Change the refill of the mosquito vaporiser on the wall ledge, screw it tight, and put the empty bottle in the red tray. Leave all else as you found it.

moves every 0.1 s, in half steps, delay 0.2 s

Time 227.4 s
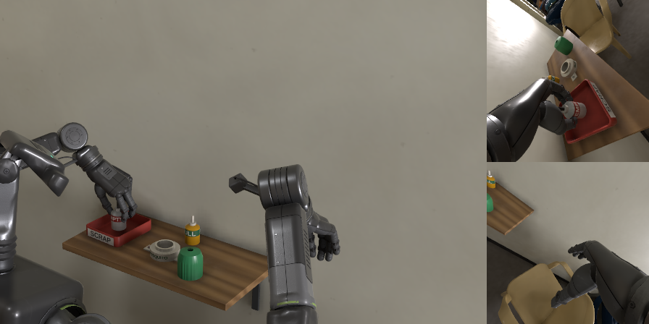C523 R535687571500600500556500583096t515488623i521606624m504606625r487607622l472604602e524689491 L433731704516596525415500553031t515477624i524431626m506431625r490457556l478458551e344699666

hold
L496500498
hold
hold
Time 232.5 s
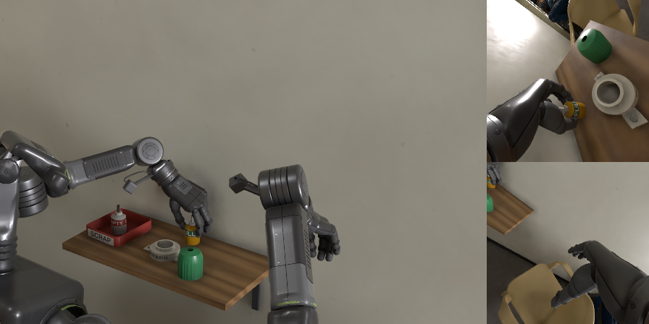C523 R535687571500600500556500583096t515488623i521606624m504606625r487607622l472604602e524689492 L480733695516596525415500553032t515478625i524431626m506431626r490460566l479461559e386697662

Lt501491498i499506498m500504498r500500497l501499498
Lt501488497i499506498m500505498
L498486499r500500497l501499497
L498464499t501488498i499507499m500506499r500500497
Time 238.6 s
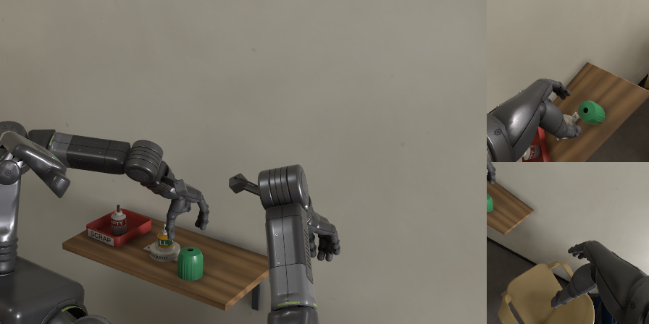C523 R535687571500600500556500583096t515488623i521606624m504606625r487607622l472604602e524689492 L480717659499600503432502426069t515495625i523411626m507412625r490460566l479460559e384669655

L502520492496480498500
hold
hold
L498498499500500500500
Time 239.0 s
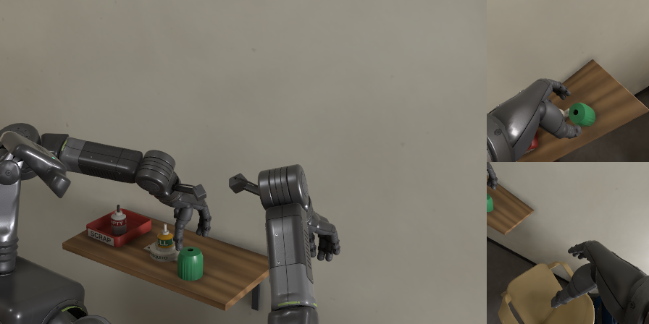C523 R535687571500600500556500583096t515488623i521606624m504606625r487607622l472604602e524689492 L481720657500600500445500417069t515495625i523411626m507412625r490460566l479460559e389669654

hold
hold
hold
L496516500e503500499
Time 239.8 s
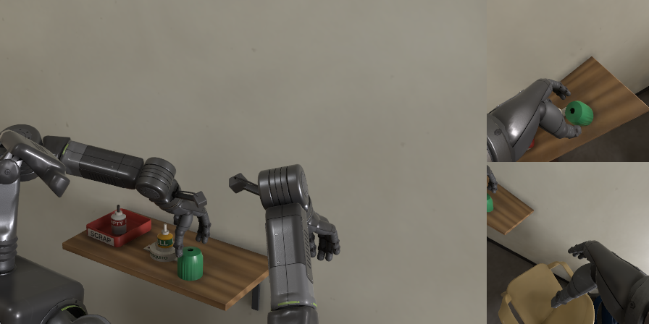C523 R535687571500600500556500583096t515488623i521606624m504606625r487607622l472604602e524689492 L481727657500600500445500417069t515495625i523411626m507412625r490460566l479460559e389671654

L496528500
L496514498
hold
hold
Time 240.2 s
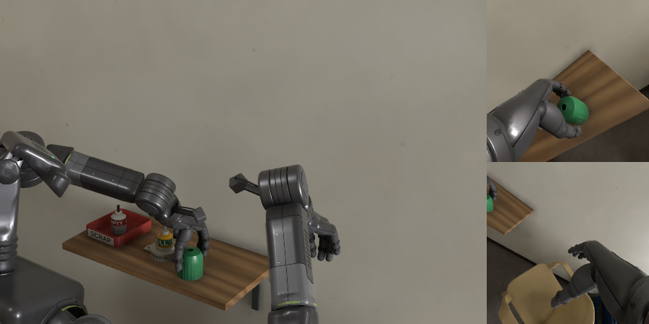C523 R535687571500600500556500583096t515488623i521606624m504606625r487607622l472604602e524689492 L481733657500600500445500417069t515495625i523411626m507412625r490460566l479460559e390674656

hold
L497496501t500495500i500504500m500506500
Lt500489500i500509500m500511500
Lt500489500i500510500m500512500
Lt500491500i500509500m500505500
Lt500502500m500500499
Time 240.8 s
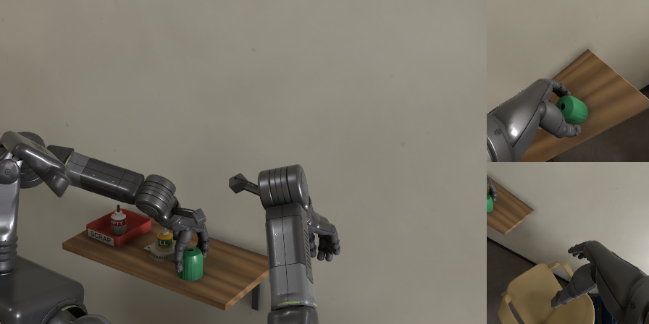C523 R535687571500600500556500583096t515488623i521606624m504606625r487607622l472604602e524689492 L481734657500600500445500417060t515491625i523415626m507417625r490460566l479460559e390675656

Lt500493499i500503499m500505498
Lt502475496i499510498m499513497r500500498l500500498
Lt504459489i499517496m499519495r500500497
L498486499500494500500t504457487i498519496m499520494l501500497
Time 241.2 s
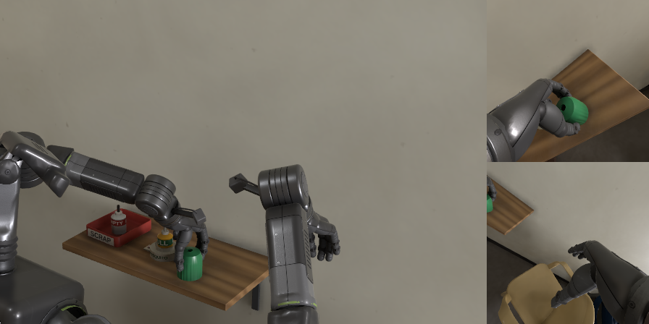C523 R535687571500600500556500583096t515488623i521606624m504606625r487607622l472604602e524689492 L481734657500600500445500417053t515489625i524422626m507421625r490460566l479460559e390675656

L498464499500484500500t503457486i498521495m500523493r500500497
L498436499500470500500t503460488i498521496m500522494r500500497l501499498e520466475
L496416498500460500500t502464490i499519496m500520494l500500498e525456466
L493410505500452500500t502469493i499516498m499517496r500500497l500500498e531454460
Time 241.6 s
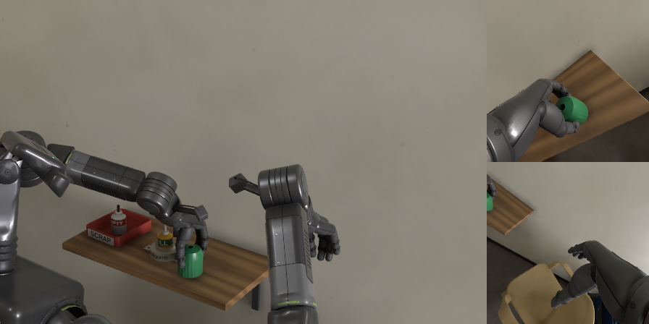C523 R535687571500600500556500583096t515488623i521606624m504606625r487607622l472604602e524689492 L481729657500600500452500412050t515486624i523422625m506421625r490460562l479460556e392671653

L486420513500446500500t501474495i499512498m499514497l500500498e531460460
L476444528500440500500t501479497i498510499m500512498r500499497l500499498e527474467
L466472543500438500500t500483498i498509499m500511498l500499498
L458488553500436500500t500484498i499508499m500510498r500499498l500499498
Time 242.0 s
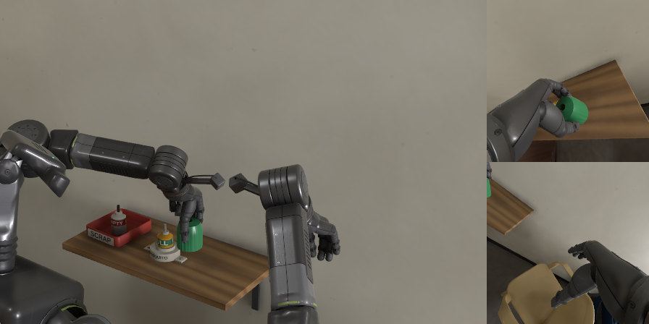C523 R535687571500600500556500583096t515488623i521606624m504606625r487607622l472604602e524689492 L479712658500600500486500401050t515487624i524422625m506421625r490460559l479460554e397663646

L457490554500436500500t501482498r499499498
L458492553500436500500t502475496i499510499m500512497l500499499
L459492551500436500500t502470494i499513498m500515496r499498499
L463506544499438502500t502469493i499514498m500516496
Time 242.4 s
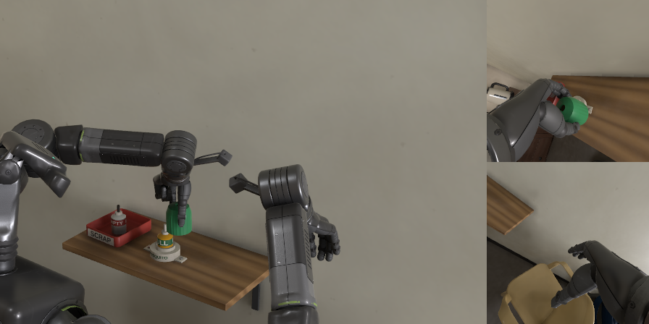C523 R535687571500600500556500583096t515488623i521606624m504606625r487607622l472604602e524689492 L473710668501600500526500404051t515488625i524422625m506422626r490459557l478459552e399664645

L469528536501442503500
L481550522502452501500t502470494
L490562510500462500500t502472494i498513498m499515496
L495558502500474500500t502473495i498512498
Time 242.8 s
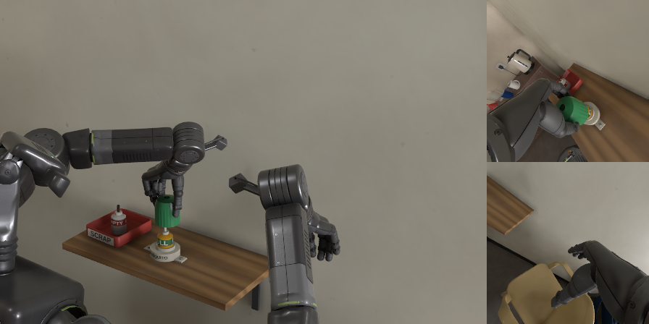C523 R535687571500600500556500583096t515488623i521606624m504606625r487607622l472604602e524689492 L466711677500600499566500425050t515487624i524422626m507422626r490457556l478458551e405669644

L496544498502482501500t502475495m499514496
L496526498502488501500t501476496i499511498m500513497
Lt501477496
hold
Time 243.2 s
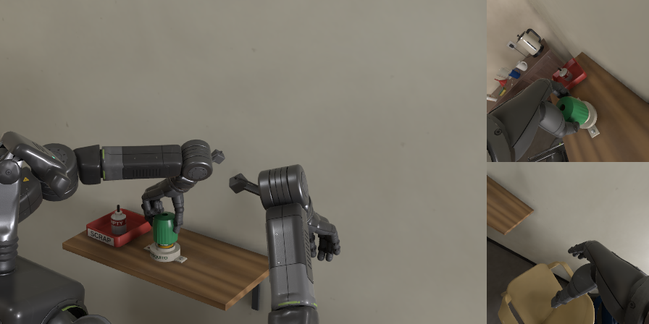C523 R535687571500600500556500583096t515488623i521606624m504606625r487607622l472604602e524689492 L465724679500600500581501442051t515487625i524422626m506422626r490457556l478458551e409678644

hold
Lt501476496
L498498499t501475495
hold
Lt501474495i498512498m500514496
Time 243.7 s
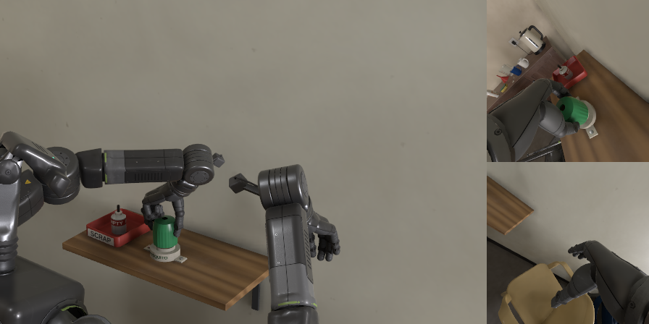C523 R535687571500600500556500583096t515488623i521606624m504606625r487607622l472604602e524689492 L465725679499600500582501443051t515487624i524422625m506422626r490457556l478458551e409678644

L496498500499500497500t501473495
Lt501472494i498513498m500515496
hold
hold
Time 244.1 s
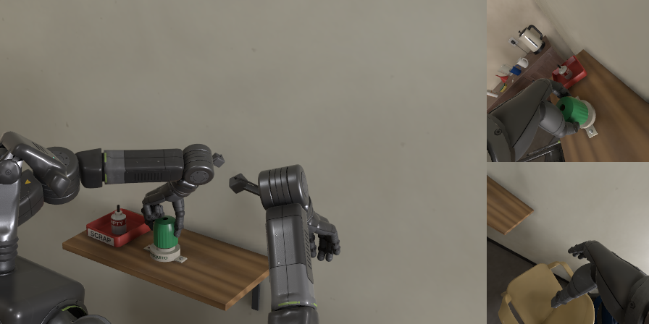C523 R535687571500600500556500583096t515488623i521606624m504606625r487607622l472604602e524689492 L465725679500600500582500443051t515487624i523422625m507422625r490457556l478458551e409678644

L498502499
L496506500
L495508502t502473495
L495506502
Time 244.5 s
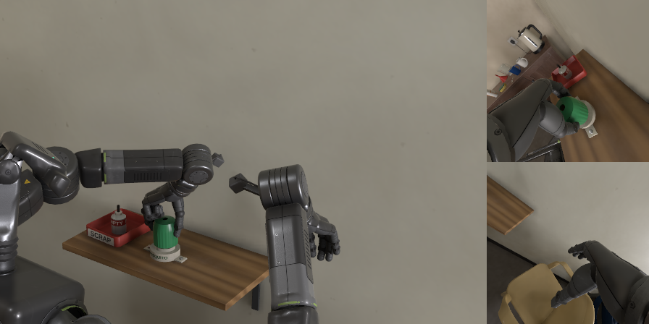C523 R535687571500600500556500583096t515488623i521606624m504606625r487607622l472604602e524689492 L465726679500600500582500443050t515487624i523422625m507422626r490457556l478458551e409679645

L496504498
L496502498500504500500
L496500498500516500500t501474495i499512498m499513496
L498500499500534500500m499513497
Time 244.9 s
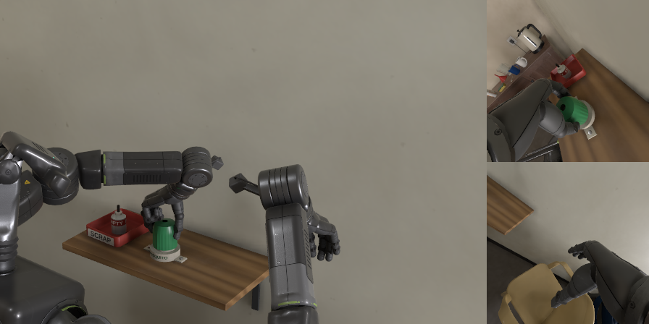C523 R535687571500600500556500583096t515488623i521606624m504606625r487607622l472604602e524689492 L464727679500600500582500442051t516487624i523422625m507422625r490457556l478458551e408679645

L498500499500566500500t500475495
L498500499500596500500t500474495e421470542
L498500499498612499500t500473495m500514497
L498500499498614499500
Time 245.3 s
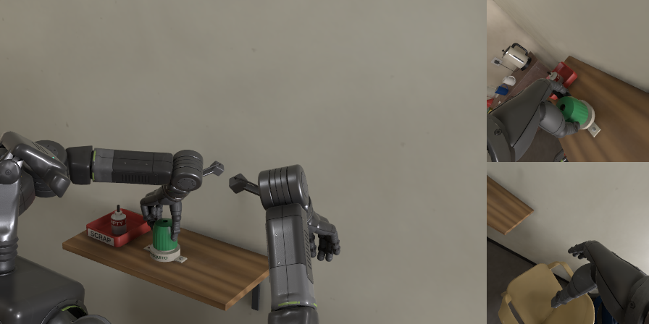C523 R535687571500600500556500583096t515488623i521606624m504606625r487607622l472604602e524689492 L464727679500600500558500418051t516487624i524422625m506422625r490457556l478458551e402677649

L500502500500612500500
L500500500501612498500
L499500497498614499500
L498502499498612499500e421538528
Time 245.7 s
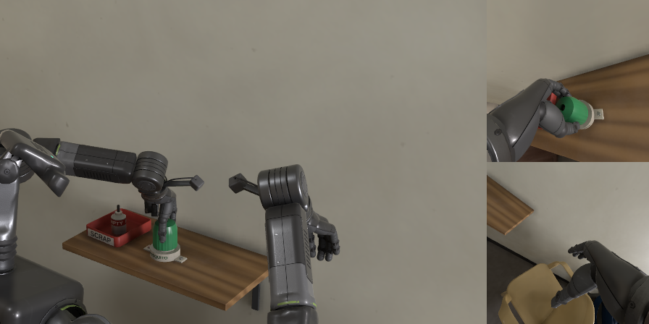C523 R535687571500600500556500583096t515488623i521606624m504606625r487607622l472604602e524689492 L465727679499600500470500405050t515487624i524422625m506422625r490457556l478458551e377676660

L498502499498606499500
L498500499499600497500
L498500499498594499500e478542511
L498500499498592499500
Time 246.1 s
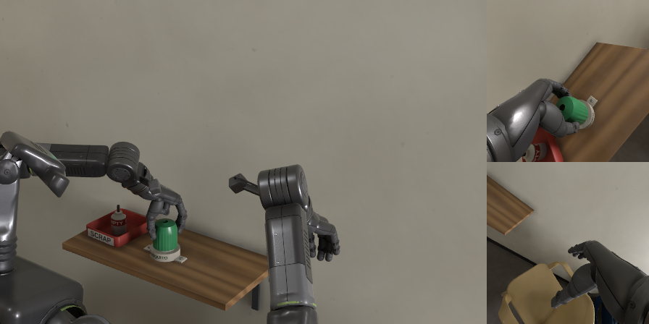C523 R535687571500600500556500583096t515488623i521606624m504606625r487607622l472604602e524689492 L465727679500600500412500453050t515487624i524422625m506422626r490457556l478458551e364684665

L500500500500592500500e524558506
L500500500500596500500e554572501
L498500499500602500500
L498502499500602500500
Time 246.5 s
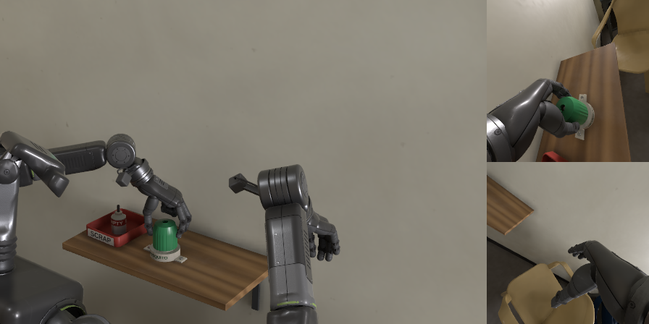C523 R535687571500600500556500583096t515488623i521606624m504606625r487607622l472604602e524689492 L465728679500600500402500518051t515488624i524423625m506422626r490457556l478458551e369695666

L498502499500598500500
L498500499499576502500e590482467
L498500499499538502500
hold
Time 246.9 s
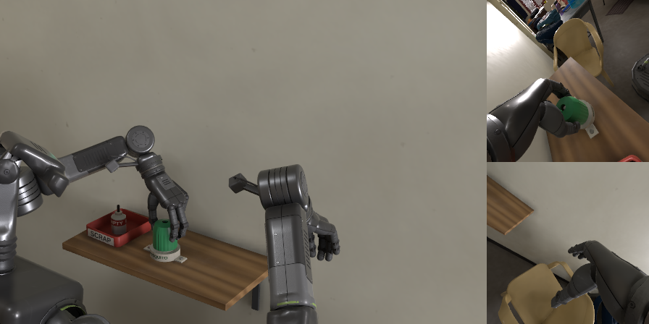C523 R535687571500600500556500583096t515488623i521606624m504606625r487607622l472604602e524689492 L465728679501600500433501574050t516488624i524423625m506422626r490457556l478458551e387696662

L498500499500502500500t498473495
hold
L498500499
Lt498480497i499509499m500510498
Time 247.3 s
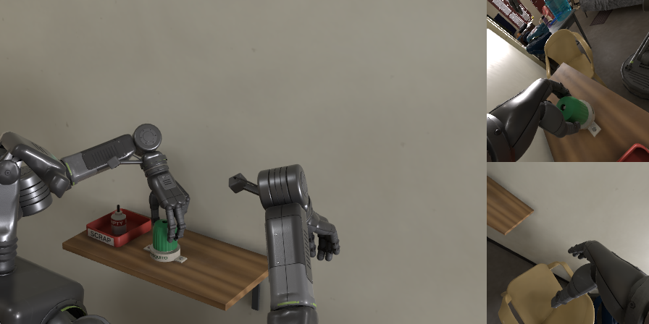C523 R535687571500600500556500583096t515488623i521606624m504606625r487607622l472604602e524689492 L465728679501600499437501578051t516488624i524423625m506422626r490457556l478458551e389696661

L497500501502498501500t499493500i500503500m500503500
L496498503502496501500t500501500i500499500m500499500
Lt500501500i500499500m500499500
L496498503499494502500t500501500i500498500m500498500
L497498501499486502500t500502500i500498500m500498500
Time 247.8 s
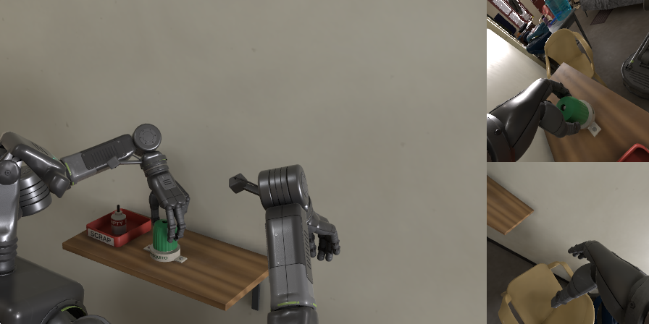C523 R535687571500600500556500583096t515488623i521606624m504606625r487607622l472604602e524689492 L465728679501600500436500577054t516490625i524421625m507421626r490457556l478458551e388696661

L496496500500472500500t500505500i499494500m500494500r500501501l500501501
L496496500502440501500t499505500i499493500m500493500r501503503l500500503
L496498500500410500500t499502500r500502506l500501504e407500525
L495498497500400500500i500498500l501502506
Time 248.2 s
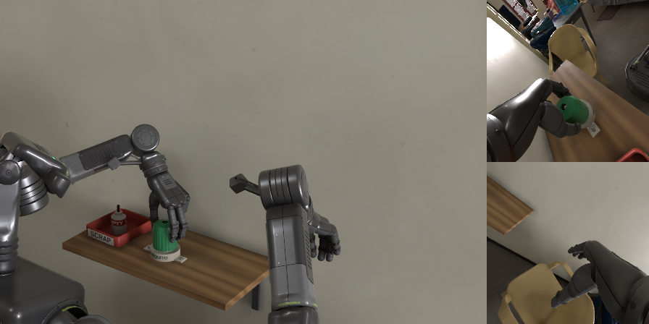C523 R535687571500600500556500583096t515488623i521606624m504606625r487607622l472604602e524689492 L465728679500600500425500566061t516493625i524417626m507417626r490458557l478458552e380697664

L496498495499402497500r500500503
L499498497499404497500r500500502l500500502
L499498497498404499500r500500502l500500502e474458497
L498496499500404500500r500500502
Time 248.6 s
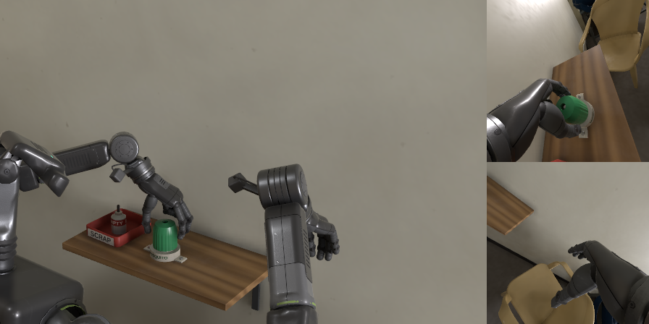C523 R535687571500600500556500583096t515488623i521606624m504606625r487607622l472604602e524689492 L464728679500600500400500502066t516494625i524413626m507413626r490460562l478460558e365693667

L498498499500402500500r500500502e519476494
L498498499500396500500r500500502
L498498499500390500500l501501501
L498496499500388500500
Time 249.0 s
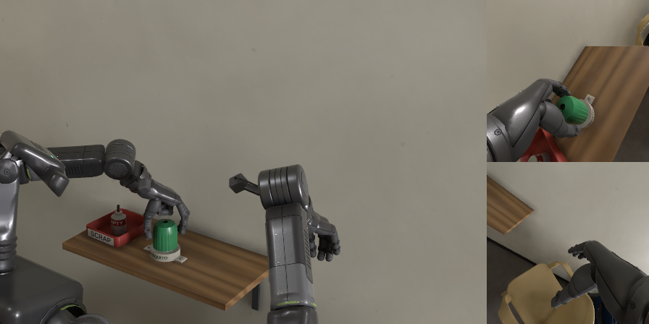C523 R535687571500600500556500583096t515488623i521606624m504606625r487607622l472604602e524689492 L465728679500600500416500445066t516494625i524413626m507413626r490460564l478460559e365687666

L498498499500386500500e592466468
L498498499500384500500
L496496498500386500500e603486455
L495500497499384502500e605482443
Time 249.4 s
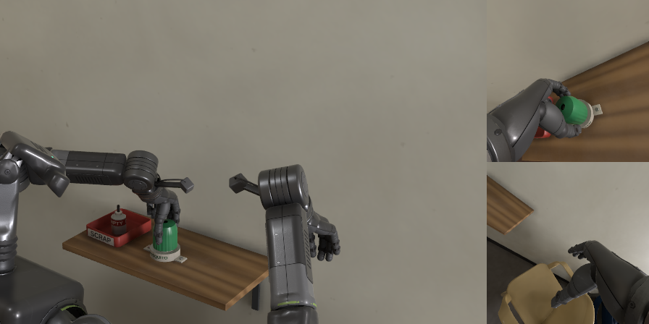C523 R535687571500600500556500583096t515488623i521606624m504606625r487607622l472604602e524689492 L465728679501600500491500400066t516494625i524413626m507413626r490460566l479461560e385681660

L496500498499386502500e604482433
L496496498499390502500e604498429
L497496496500428500500
L497496496500468500500
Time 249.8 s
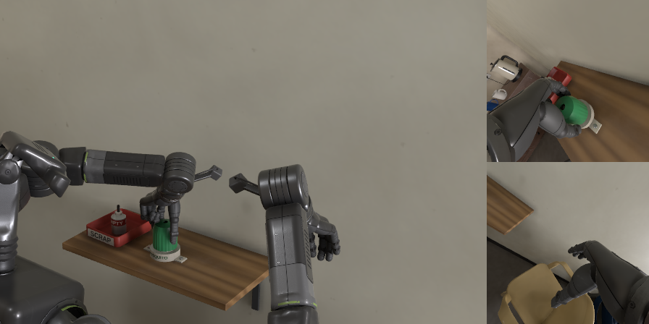C523 R535687571500600500556500583096t515488623i521606624m504606625r487607622l472604602e524689492 L465728679500600500567500425066t516494625i524413626m507413626r490460566l479461560e405678647

hold
hold
hold
L497498501500502500500t499496500i500504500m500505500
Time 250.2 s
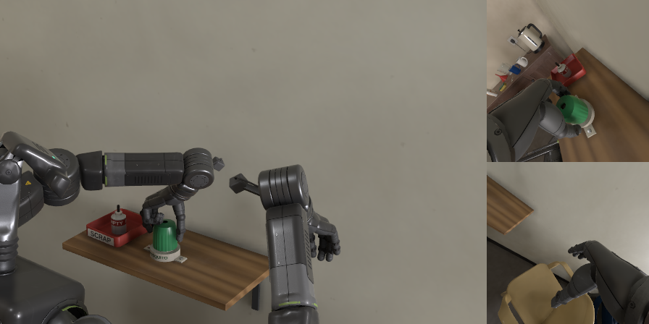C523 R535687571500600500556500583096t515488623i521606624m504606625r487607622l472604602e524689492 L465728678500600500582500443066t516494625i524413626m507413626r490460566l479461560e409680645

L497498501500504500500t499490500i500509500m500510500
L497498501500506500500t500489500i500511500m500511500
L496498500500510500500t501491500i500504500m500505499r500500499l500500499
L496498498501520498500t502478496i499509499m499510497r500500497l500500497
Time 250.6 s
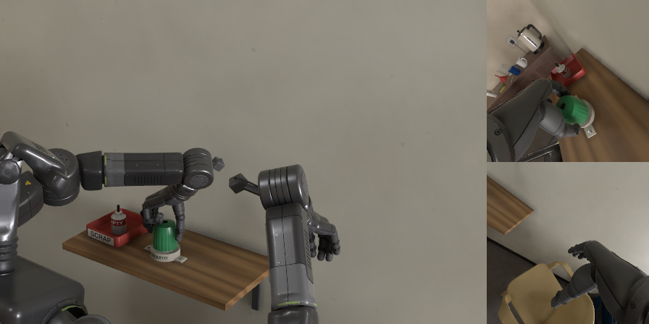C523 R535687571500600500556500583096t515488623i521606624m504606625r487607622l472604602e524689492 L465728679500600500581500442055t515488625i524418626m507419626r490460566l479461560e409679645

L498498499501536498500t503462490i498517497m499516494l501500497
L498498499500566500500t503460488i498520496m499519494r500500497
L497498501500596500500t503458486i499524495m500523493r500500497l501499497e421472542
L497498501498608499500t503460487m500522493
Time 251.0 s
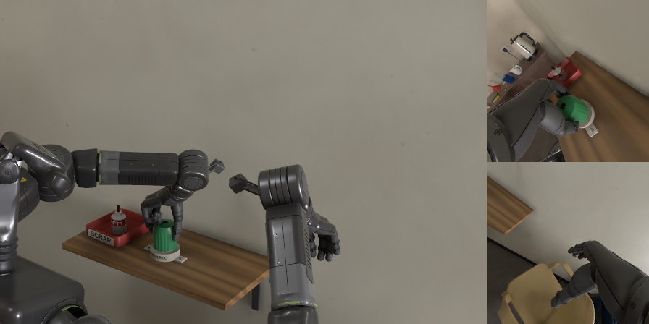C523 R535687571500600500556500583096t515488623i521606624m504606625r487607622l472604602e524689492 L465728679500600500572500431051t516485624i523419626m506420625r490460563l479461558e405678648

L497498501500612500500t503463489i499522496m500520494r500500497e403486541
L497498501500612500500t502467491i498518497m500517495r500499497l500500498
L498498499500610500500t502472494i498515498m500514497l500500498e409510535
L498498499498610499500t502477495i499512498m501512497r500499497l500500498
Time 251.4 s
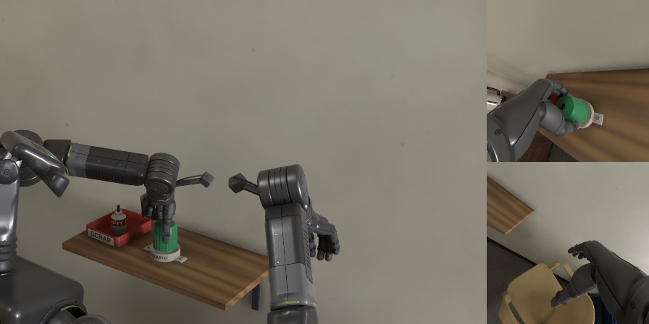C523 R535687571500600500556500583096t515488623i521606624m504606625r487607622l472604602e524689492 L464728679500600500496500400050t514485625i524420625m506421625r490460560l479460555e381674659

L498498499498612499500t502480497i499511499m501510498l500499498
L498498499501604498500t501482497i499510499m500510498r500499498e441540521
L499498497501596498500
L498498499501594498500t502478496i499511498m500511497r499498499l500499499
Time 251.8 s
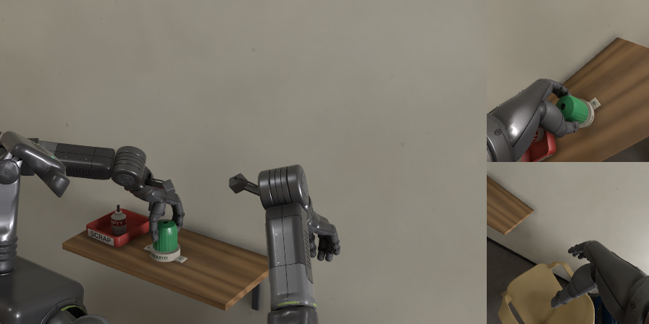C523 R535687571500600500556500583096t515488623i521606624m504606625r487607622l472604602e524689492 L464728679499600499426499433051t514486624i524420625m507421625r490459557l479460552e366680664

L498498499500592500500t503473495i499514498m500513497
L500498500500592500500t503469493i499516497m500515496e530564507
L500498500500598500500t503467492m500516496e558576502
L498498499501604498500m500515496
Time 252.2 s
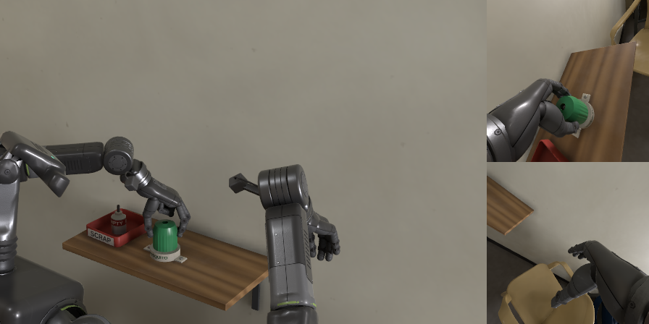C523 R535687571500600500556500583096t515488623i521606624m504606625r487607622l472604602e524689492 L465728679499600500400499493051t515486624i524421625m506421625r490457556l478458551e366691666

L498498499501602498500t502468492m500514496
L498498499500598500500t501469493
L496498498500572500500
L496498498502536501500t500471494i498514498m500513497
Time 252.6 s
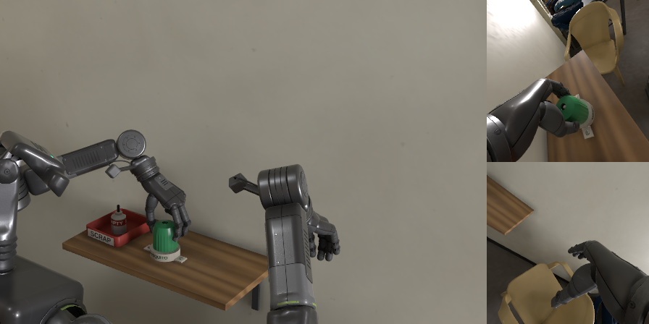C523 R535687571500600500556500583096t515488623i521606624m504606625r487607622l472604602e524689492 L465728679500600500415500553050t516486624i524421625m506422625r490457556l478458551e378698665

Lt500473494m500512497
Lt500474494i499513498
Lt501475495m500511497
Lt500482497i499509499m500508498
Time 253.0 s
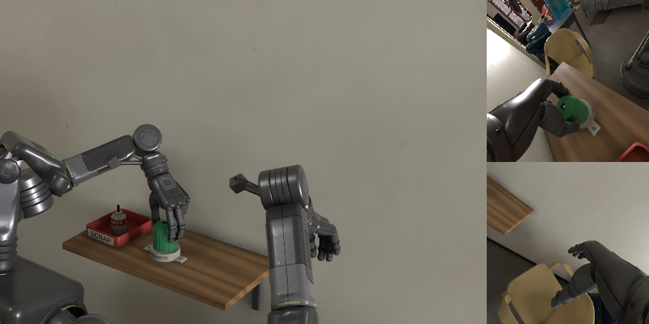C523 R535687571500600500556500583096t515488623i521606624m504606625r487607622l472604602e524689492 L465728679500600500437500578050t515486624i524421625m506421625r490457556l478458551e389697661

L498498499500498500500t500495500i499502500m500502500
Lt500501500i499499500m500499500
L496498498500496500500t500501500i500498500
L496498498500494500500t500501500i500498500m500498500
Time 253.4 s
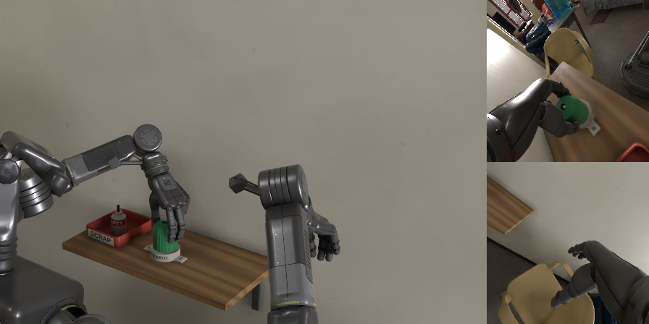C523 R535687571500600500556500583096t515488623i521606624m504606625r487607622l472604602e524689492 L465728679500600500436500577053t515488624i524420625m506420626r490457556l478458551e389697661

L497498501500486500500t500501500i500497500m500498500
L497498501500470500500t501506500i500494500m500494500r500501502l500501501
L496498500500438500500t501507500m500494500r500502504l500501504e428508525
L495498497500412500500t501504500i500497500r500501503l500501503
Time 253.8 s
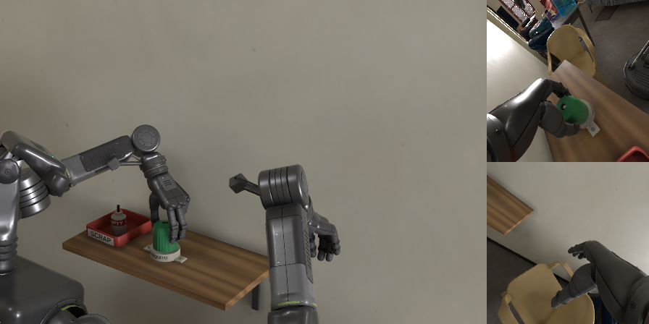C523 R535687571500600500556500583096t515488623i521606624m504606625r487607622l472604602e524689492 L465728679500600500428500569059t515491624i524416625m507417626r490457556l478459551e385698663

L495498497499400497500t500501500r500501506l501501505
L496496498499402497500t500498500
L498496499498402499500r500500504l500500503e455468503
L499498497500404500500r500500502l500500502
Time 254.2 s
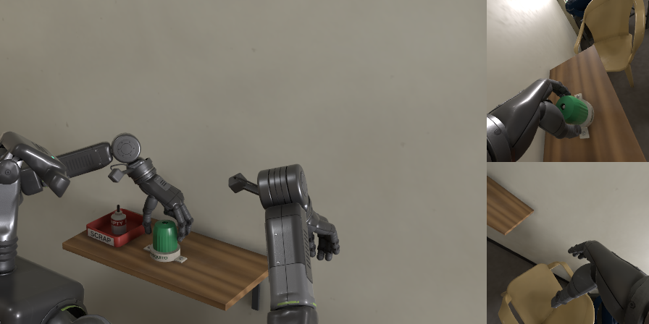C523 R535687571500600500556500583096t515488623i521606624m504606625r487607622l472604602e524689492 L465728679500600500402500518067t515495624i524413625m507413625r490459561l478460556e371698666

L499498497500402500500r500500502e497470496
L496498498498400499500l501500501
L498496499499394497500l501500501
L498496499501392498500r500501501
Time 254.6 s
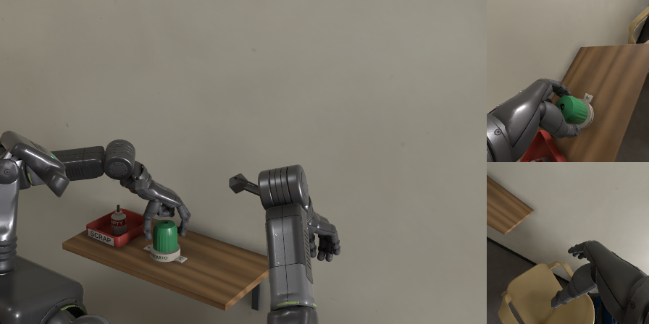C523 R535687571500600500556500583096t515488623i521606624m504606625r487607622l472604602e524689492 L465728679499600500418499443065t515493624i524413625m507413625r490459565l478460558e366691666

L498498499500390500500
L498498499499388502500l500501501e593474470
L498498499499388502500
L498498499501388503500e602476453
